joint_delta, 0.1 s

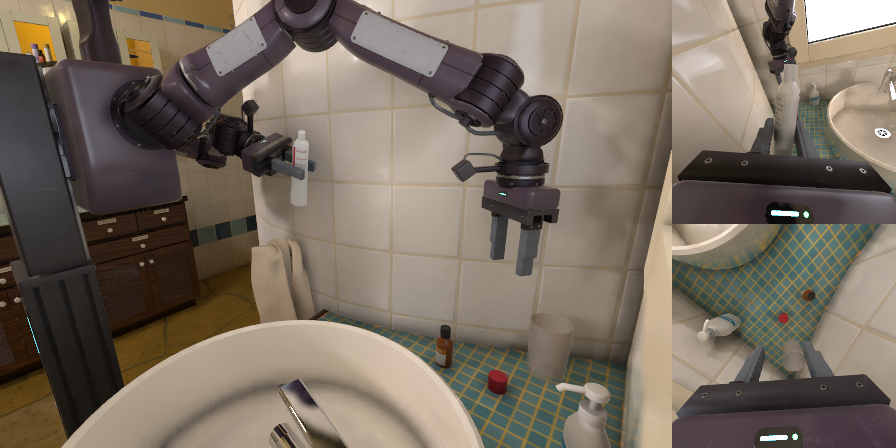R joints -44 135 -49 63 20 56 -5, 363 -728 246, 0 1 -100, 65 76 0, 55. L joints 72 -7 -83 109 -28 -43 -112, 281 -350 380, 24 -91 -34, -94 -13 -32, 29. Torso joints 697. Camera -176 -854 451, 71 65 -27, 67 -74 -4

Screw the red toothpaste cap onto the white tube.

R503503495501507502505500 L499498508500490499503471 T477
